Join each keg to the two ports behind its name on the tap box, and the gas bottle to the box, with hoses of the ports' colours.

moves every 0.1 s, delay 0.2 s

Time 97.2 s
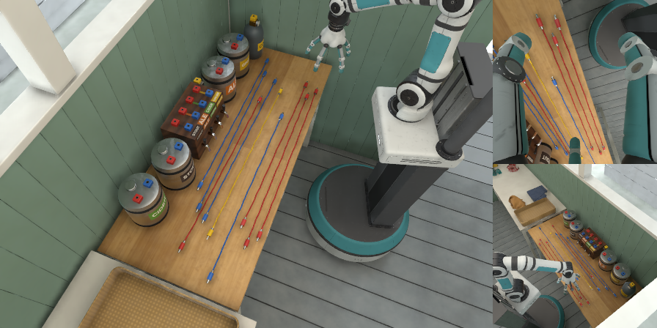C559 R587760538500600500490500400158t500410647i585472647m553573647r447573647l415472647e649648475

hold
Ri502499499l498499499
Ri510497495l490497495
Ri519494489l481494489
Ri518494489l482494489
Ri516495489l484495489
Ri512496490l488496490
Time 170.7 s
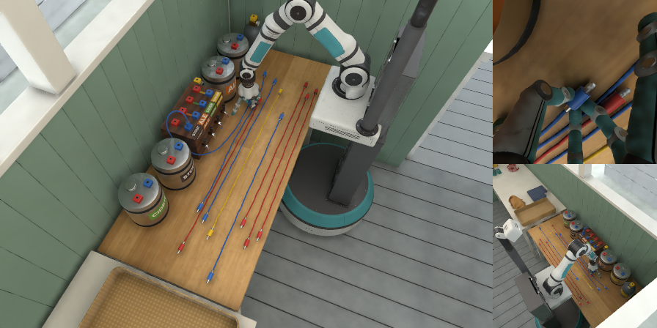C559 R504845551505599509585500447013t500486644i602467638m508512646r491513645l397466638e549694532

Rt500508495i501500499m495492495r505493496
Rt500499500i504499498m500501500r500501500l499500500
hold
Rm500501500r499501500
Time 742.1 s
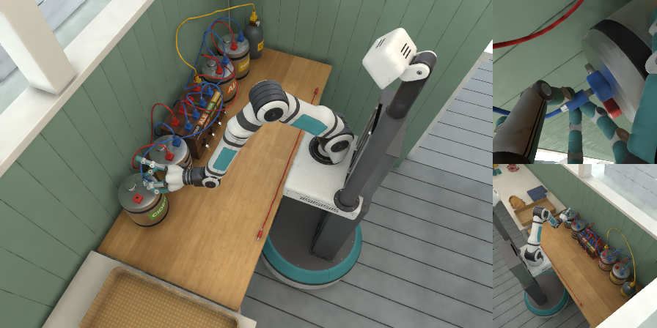C559 R404790410401512504496505400014t500487645i611464630m507514644r491513644l400467640e515694420

R502506501498500502500
R502506501
Ri502500498
Ri503500498
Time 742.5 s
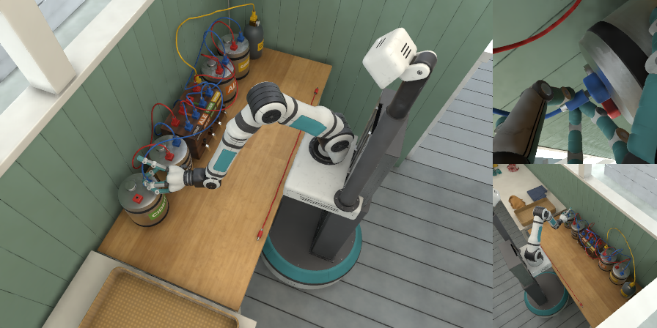C559 R404792410401510504496502400013t500487645i610463630m507514644r491513644l400467640e514696420

Ri504501497
Rt500517487i505501496m496490492r506490492l499500500
Rt500489497i502501498m506508499r494508499
Rt500487497i502500499
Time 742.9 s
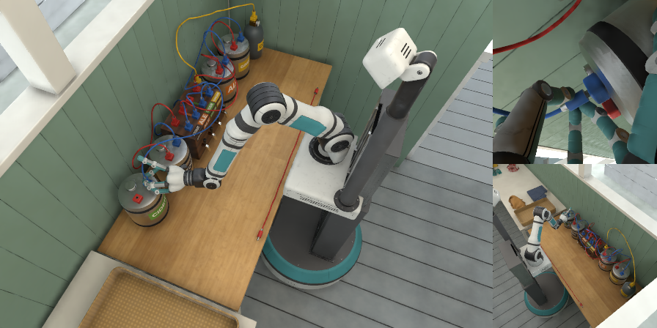C559 R404792410401509504496502400014t500486645i612464629m507514644r491513644l400467640e514696420

Rt500487496i501499499m506507499r494508499
Rt500490501m507508499r493509500
Rt500499503i498499501m507508500r497505501
Rt500503504i498500501m509510501r499502501
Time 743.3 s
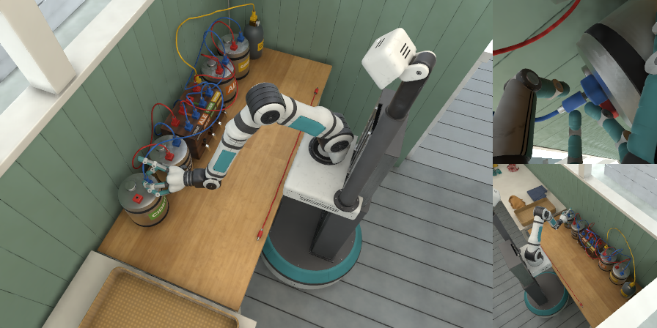C559 R404793410401510504496502400034t500474641i614464628m511521643r486520643l399467639e513696420

Ri499500501m506507503r501499501
Rt500503501m499499502
Rm495495501
Rm495493500
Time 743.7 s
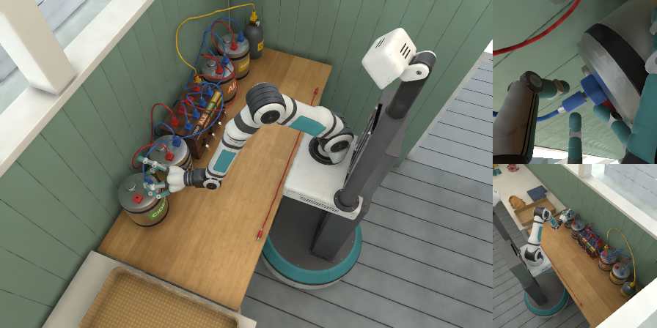C559 R405793410401510504496502400043t500476645i612463629m519530644r484523644l399467639e513696420

Rt500499501m497495500r500499501
hold
hold
R502497500
R503494499499500499500
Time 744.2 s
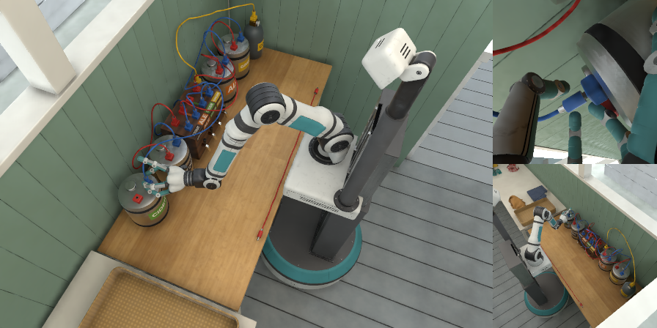C559 R405792410401510504496502400037t500475646i612463629m514524645r484522645l399467639e513696420

R502492499499498494500
R501491500500496487500m501499501r500500501
R501490502501492480500t500499501
R501490502501488476500m501498502
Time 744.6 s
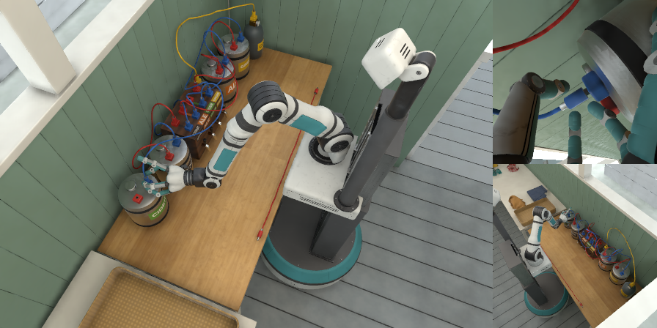C559 R405791410401514503497502400037t500475646i612463629m514523645r484522645l399467639e516694421

R500489503502489473500r501499501
R499490502503492472500
R499490501504495472500
R499492501504498472500
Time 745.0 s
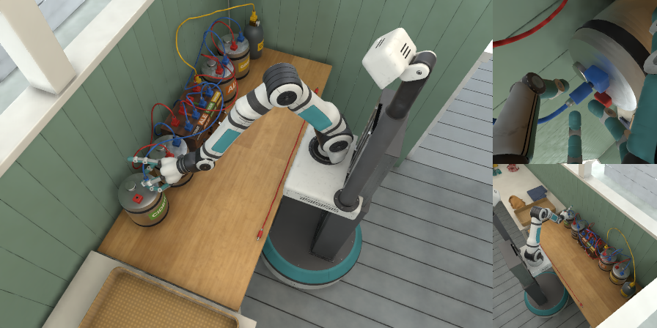C559 R405788410414549489513502401037t500474647i612463629m516522647r484522646l399467639e528682428

R499493501504500471500
R499494499504500471500
R498494500505500471500
R498495500505500471500
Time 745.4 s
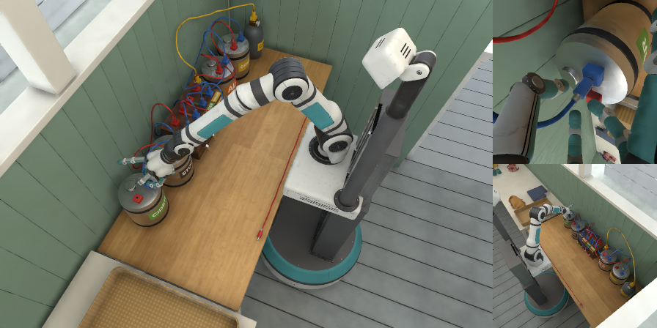C559 R404786410441580491516501401036t500474647i612463629m515521647r485521647l399467639e527683429

R498497500504500472500
R499498500504500474500
R500498500503500481500
R501498500501500491500
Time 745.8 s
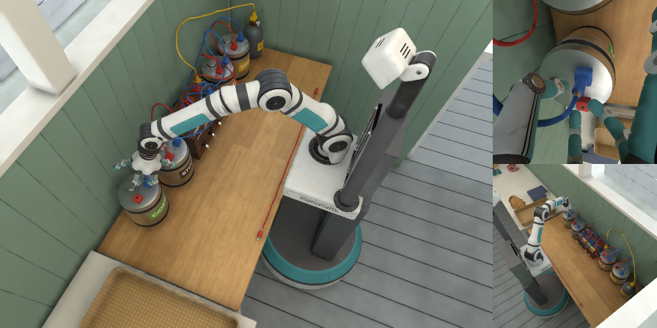C559 R404785410478597496516500401036t500474647i612463629m515521647r485521647l399467639e512696426

hold
hold
hold
hold
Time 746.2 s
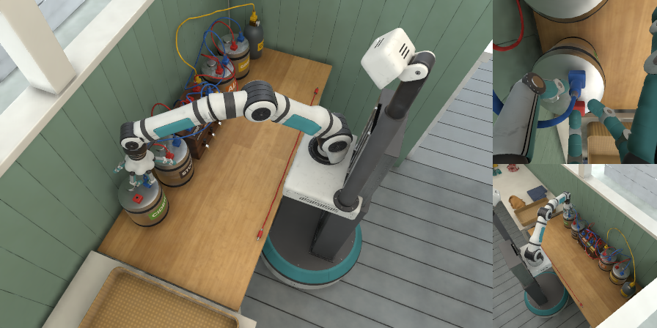C559 R404785410490599498516500401036t500474647i612463629m515521647r485521647l399467639e509700426

Rt500515500i496502503m494492500r506492500l509503505
Ri482506513
Rt500514499i480507514m494492500r506492500l522507510
Ri480507512m494492500r506492500l522507509
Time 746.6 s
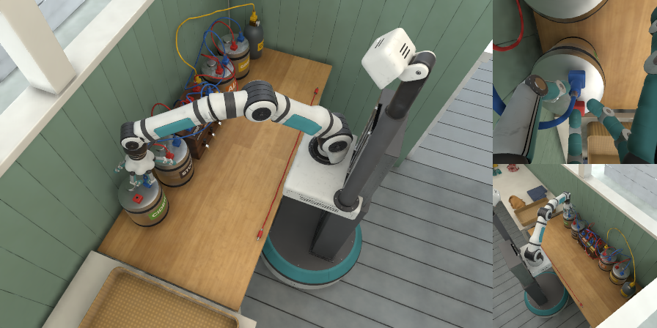C559 R404785410490599498516500401022t500484647i607465633m512517647r488517647l405469643e509700426

Rt500506499i479507510r504493500l522507508
Rt500506499i478507508m497495499l523507505
Rt500506499i478507507m498497499r502497499l523507504
Ri477507505m497496498r502497498l523507502
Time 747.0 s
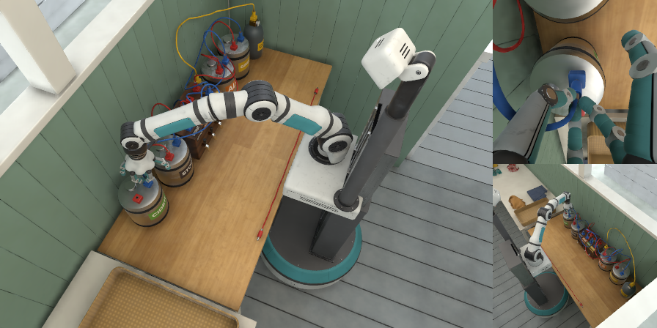C559 R404785410490599498516500401007t500491647i582474647m507510648r493510648l430477652e509700426

Rt500503498i479506503m496495497r504496497l523507500
Rt500502496i481506502m495493495r505494496l522507499
Rt500501495i483506501m494491494r506493495l519506498
Rt500500495i484505501m493491493r506493495l517506498
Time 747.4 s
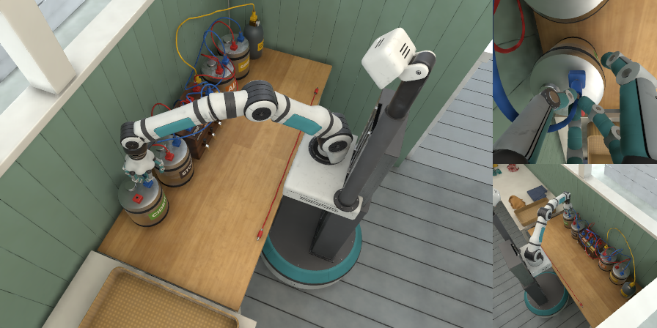C559 R404785410490599498516500401006t500491647i557481652m507509648r493509647l457486654e509700426

Ri484505500m492491493r507494495l516506497
hold
R502498501
R502503501
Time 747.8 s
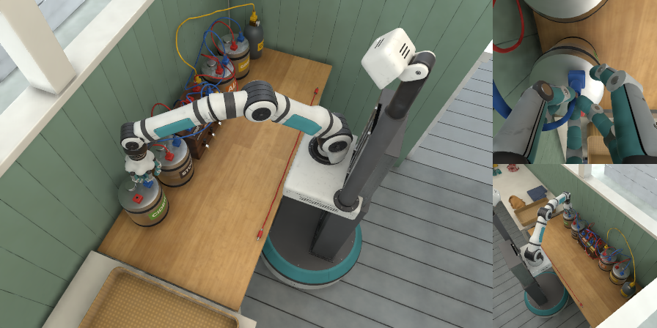C559 R404785410490599498516500401004t500486645i539487653m506506645r495506645l476492651e509700426

R502507501
R502511501
R501515501t500510501i485505498m501506503r498505503l512504496
R501518501t500514500m502509506r498509505
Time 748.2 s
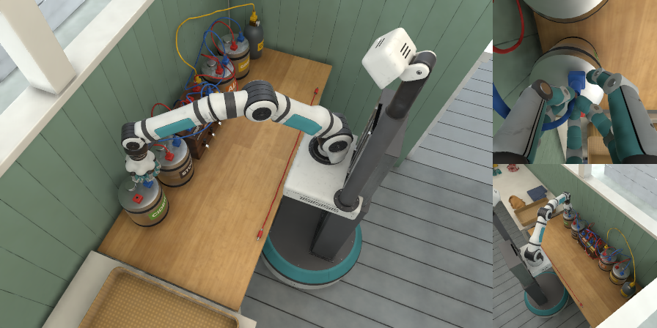C559 R404786410489599498516500401003t500486645i536488653m505505644r495505645l478493650e509700426

R502521501t500514499i485505497m502511506r499508504
R502521500t500516496i484505495r502501500
Rt500514494i486505496m506506506r503496498l507501498
R500514499t500512491m508502505r503495497l510501496
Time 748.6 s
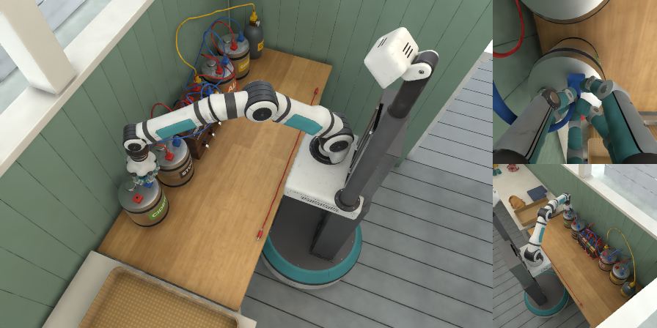C559 R404787410489599498516500401007t500491649i520494650m502509645r491514650l487497648e508701426

R500510498
R500506499
R501502499t500498497i497501498m505498503l503500498
R501501499t500497495m507497503r503497498l504501497
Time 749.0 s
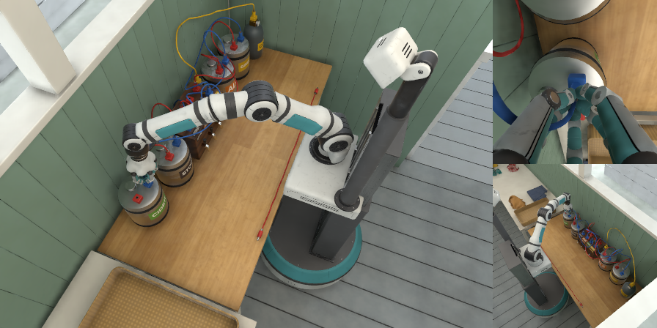C559 R404787410489599498516500401006t500490648i512496649m504509645r491511649l489496648e508701426

R502500499t500495495i496500497m503494499r504496497l503501496
Rt500498496i493502496m501494498r502497498l504503496
Rt500502501i490504494m498494497r501498499l504505496
Rt500503503i488506493m496495495r502498499l505506497
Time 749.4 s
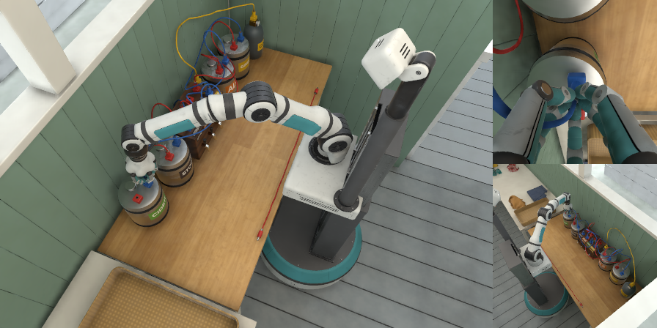C559 R404787410490599498516500401008t500487643i513495648m508508648r493509647l490495646e508701426

hold
Rt500496502i509497500m506508501r494508501l491497500
Rt500487497m507507500l491496500
Rt500487497m507507500r494508500l491495500
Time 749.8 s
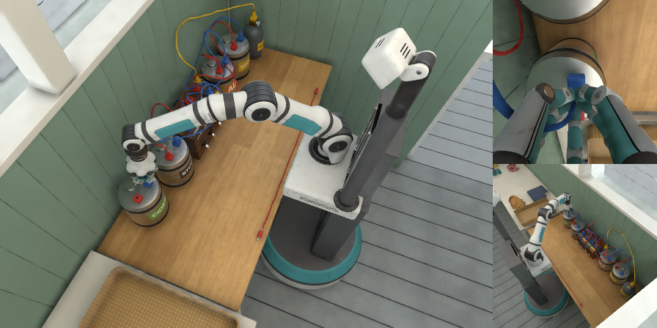C559 R404787410490599498516500401008t500488646i510496646m507509647r492510647l488497646e508701426

Rt500486497i509497500m506508500r494508500l491496499
Rt500484501i510497499m505509499r494508499l491497499
Rt500488503i510497500m505510500r495508499l489497500
Rt500492503i513496501m506511500r494509499l488497502
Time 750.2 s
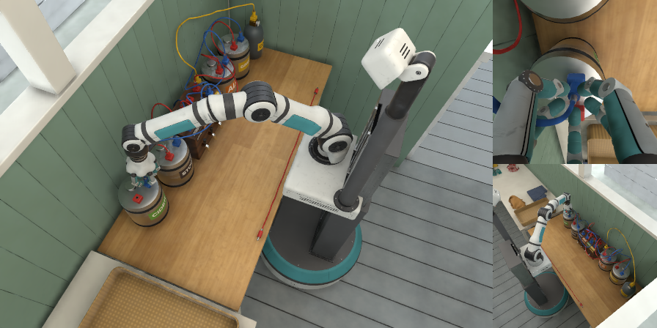C559 R404788410490599498516500401035t500471643i521492646m515518647r485519647l477492645e508701426

Ri510497501r495508500
Rt500499501
hold
hold
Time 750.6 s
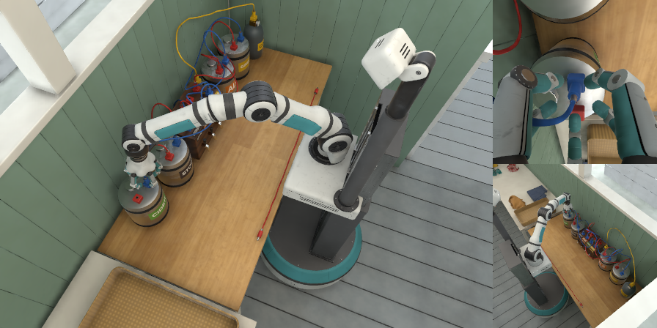C559 R404788410490599498516500401054t500463646i533489646m520528646r480528646l467489647e508701426

R501482501
R501464501
R501451501
R502451500
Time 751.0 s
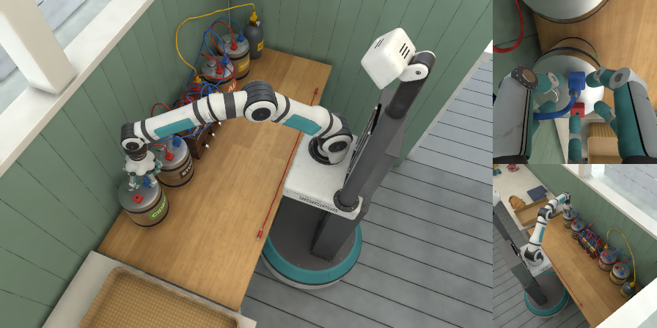C559 R404781410490599498516500401056t500464646i535488646m521529647r479530647l466489647e510699426

R502468500
R501488500
R501499501
hold
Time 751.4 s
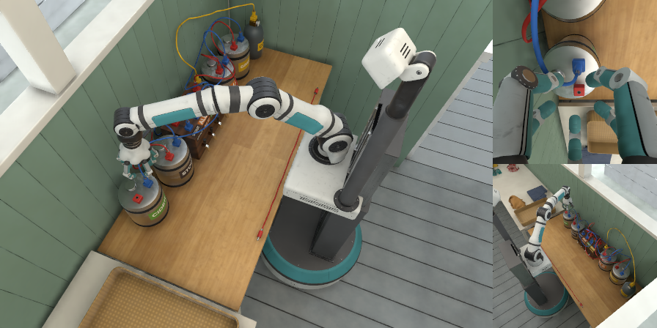C559 R404768410490599498516500401057t500463646i535488646m521529647r479530647l466489647e511697426

hold
R502490500t500501500i532490504m499499500r501498500l467490504
R504481499500499500500t500505500i578475483m497496500r503495500l421475482
R516476495500497501500t500508500m495493500r505493500
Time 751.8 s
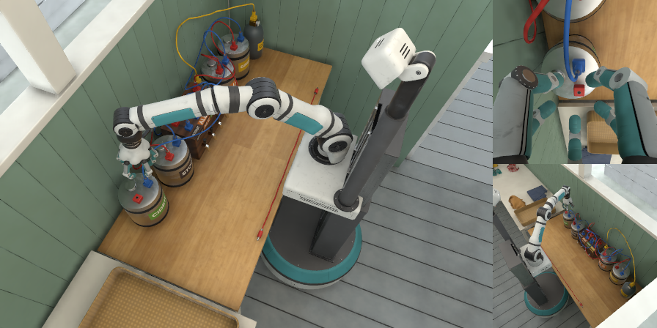C559 R404767410490599498516500401056t500464646i535488647m521529647r479530647l465488647e511697426

R531478491500494503500t500510500m494491500r506491500
R545486485500491504500t500503500m499499500r501499500
R553497482501488503500t500510496i503499497m494492496r506492496l498499498
R560506480501486502500t500501500i502500498m499499500r501498500l499499499
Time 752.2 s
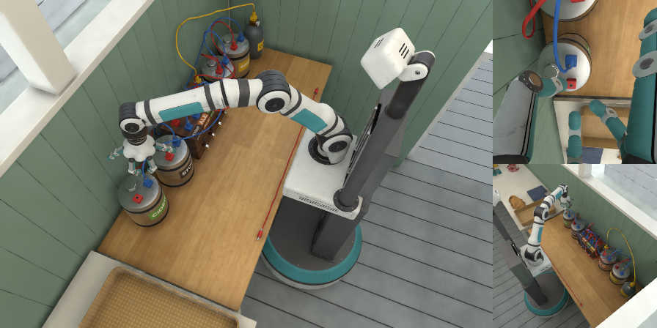C559 R415758406487599497524501403038t500473646i611464631m516522647r484522647l389464631e523686426

R566510477501485501500t500503501m498497501r503497501
R570515476501483500500t500500502
R570520477501482499500t500509496i499500501m495493496r505493496
R569526478501482499500t500523487i494502505m487482488r513482488l503501503
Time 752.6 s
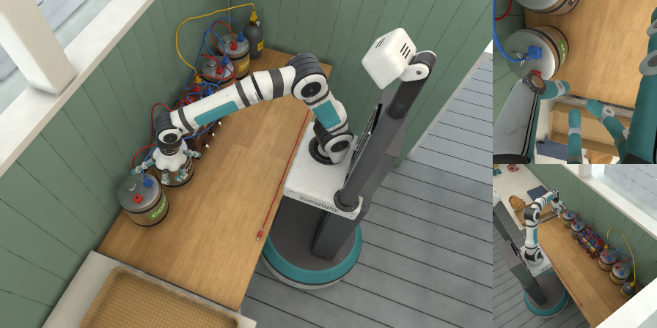C559 R437762397484599496542503409033t500476646i612464630m514520647r486520647l387463629e540676426

R567531478501483498500t500499501i500499500m500500501r499500500l500500499
R565536479502483498500i502499498m504505504
R562539481502483498500i503499497
R560543483501483497500l496499496
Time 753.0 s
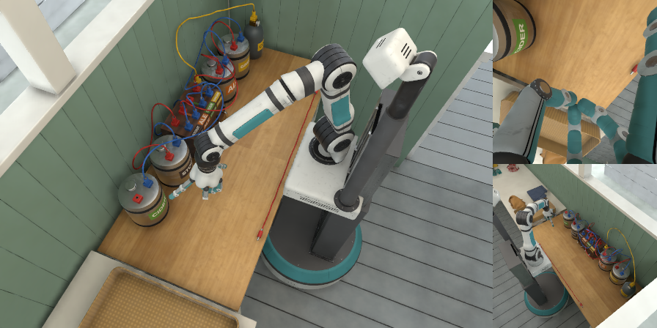C559 R469776386487599495566505425019t500482644i612463630m510514645r490513644l390464632e560669428

R558546484501484497500i502500498r499502501l496499496
R556548484501484497500i502499498
R554550485502484497500i502499498
R549551487501485498500i503499497
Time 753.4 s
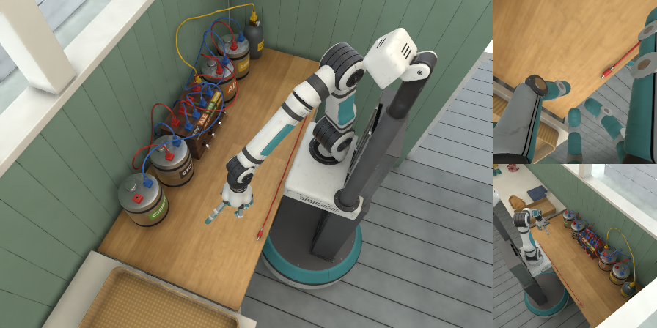C559 R491793379491599494581504441029t500477647i610464632m513518647r486518646l390464632e564668428

R541550489500487499500i504499496
R529545492500491499500
R514538497
R503526500
